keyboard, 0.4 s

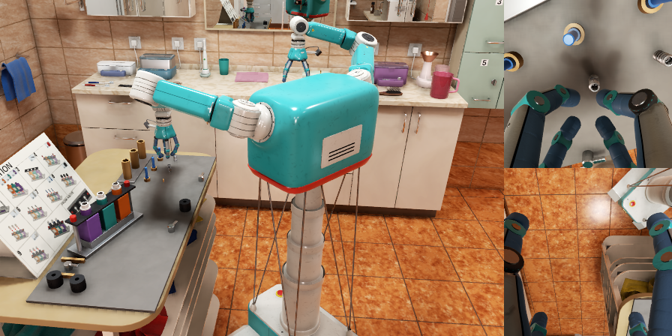R 194 549 1892, 0 100 0, -77 0 -64, 126, tips 0 -73 123, 72 0 123, 0 72 123, -72 0 123. L -336 778 1596, 0 100 -1, -29 1 96, 25, tips 0 20 123, 19 0 123, 0 -19 123, -19 0 123. Base. Camera 868, 0 47 88, 100 0 0

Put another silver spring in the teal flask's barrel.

L> d3 f27 w6
